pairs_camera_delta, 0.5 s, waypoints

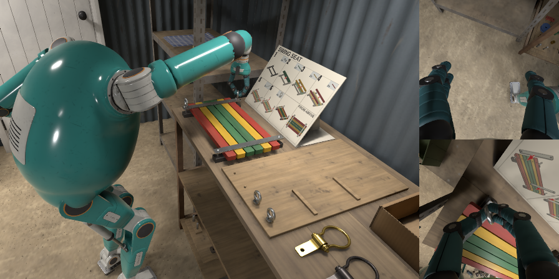R 131 -217 1318, -4 83 56, 91 26 -33, 2, tips 0 -10 145, 12 6 147, -12 13 146. L -551 4 1513, 35 54 76, 66 43 -61, 126, tips 0 75 145, 12 -74 147, -12 -74 147. Base. Camera 1441, 3 -83 -55

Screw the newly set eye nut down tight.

R: position x=+1 y=+0 z=-1 rotation rx=-0.8 ry=+17.8 rz=+11.8 grip=-2 thumb thumb_x=+0 thumb_y=+29 thumb_z=-19 index index_x=+0 index_y=-27 index_z=-17 middle middle_x=+0 middle_y=-24 middle_z=-12 | base forward=+0 left=+0 turn_left=+0.0
